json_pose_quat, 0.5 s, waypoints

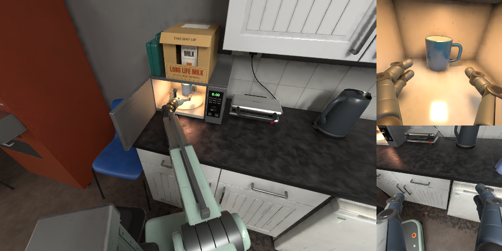R 547 25 163, 19 82 -54, 97 -23 0, 126, tips 0 -75 146, 12 74 147, -12 74 147. L 126 987 69, 48 86 -14, 87 -49 0, 96, tips 0 57 145, 12 -56 147, -12 -56 147. Camera -23 83 617, 15 73 -67, 98 -21 0
{"right": {"position": [0.547, 0.025, 0.163], "rotation": [0.300, -0.687, -0.545, -0.375], "gripper": 0.126, "thumb": [0.000, -0.075, 0.146], "index": [0.012, 0.074, 0.147], "middle": [-0.012, 0.074, 0.147]}, "left": {"position": [0.126, 0.987, 0.069], "rotation": [0.331, -0.652, -0.384, -0.564], "gripper": 0.096, "thumb": [0.000, 0.057, 0.145], "index": [0.012, -0.056, 0.147], "middle": [-0.012, -0.056, 0.147]}}

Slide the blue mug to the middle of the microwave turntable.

{"left": {"position": [0.147, 1.037, 0.063], "rotation": [0.328, -0.654, -0.381, -0.566], "index": [0.012, -0.055, 0.147], "middle": [-0.012, -0.055, 0.147]}}
